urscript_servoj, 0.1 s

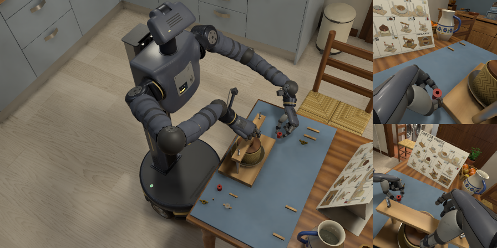R joints 114 29 -118 130 51 -57 120, 446 -5 1000, -1 32 -95, 100 6 1, 59, tips 15 -5 125, 15 93 126, 6 44 75, -10 40 66, -21 39 59. L joints 22 42 -27 92 85 -55 5, 528 170 840, -23 -63 -74, -94 34 0, 7, tips 15 -31 124, 15 -62 125, 7 -45 63, -10 -42 56, -22 -41 51. Torso joints 693. Base. Camera 842 -858 2295, -40 46 -79, 81 57 -8
servoj([1.9964, 0.5111, -2.0544, 2.2698, 0.8917, -0.9973, 2.0912]) # right
rq_move(99) # right
set_thumb([0.015, -0.005, 0.125]) # right
set_index([0.015, 0.093, 0.126]) # right
set_middle([0.006, 0.044, 0.075]) # right
set_ring([-0.010, 0.040, 0.066]) # right
set_little([-0.021, 0.039, 0.059]) # right
servoj([0.3896, 0.7244, -0.4761, 1.5987, 1.4857, -0.9653, 0.0874]) # left
rq_move(235) # left
set_thumb([0.015, -0.031, 0.124]) # left
set_index([0.015, -0.062, 0.125]) # left
set_middle([0.007, -0.045, 0.063]) # left
set_ring([-0.010, -0.042, 0.056]) # left
set_little([-0.022, -0.041, 0.051]) # left
set_torso([0.693])
set_base([0.000, 0.000, 0.0000])

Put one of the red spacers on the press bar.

servoj([2.0565, 0.6729, -2.0677, 2.3298, 0.9147, -0.9701, 2.0569]) # right
rq_move(137) # right
set_thumb([0.015, 0.005, 0.125]) # right
set_index([0.015, 0.082, 0.126]) # right
set_middle([0.006, 0.043, 0.075]) # right
servoj([0.4306, 0.7711, -0.4632, 1.7000, 1.4763, -1.0143, 0.2116]) # left
rq_move(255) # left
set_thumb([0.016, -0.043, 0.120]) # left
set_index([0.017, -0.050, 0.121]) # left
set_ring([-0.010, -0.042, 0.057]) # left
set_little([-0.021, -0.041, 0.051]) # left
